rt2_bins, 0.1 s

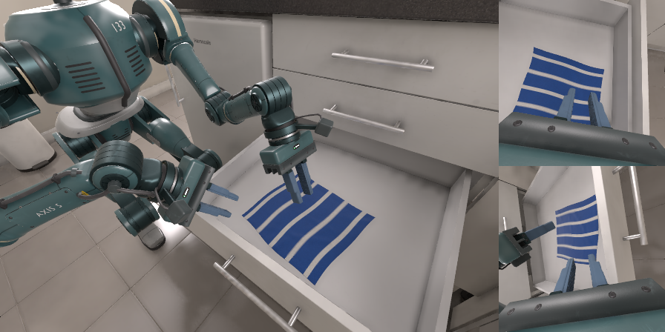R 543 -50 617, 37 57 -74, 7 -81 -59, 25. L 644 71 605, 46 -13 -88, -14 -99 8, 26. Camera 776 -222 976, -51 54 -67, 77 63 -8

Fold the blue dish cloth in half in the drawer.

0 122 139 121 114 128 131 197 129 121 123 126 124 119 195
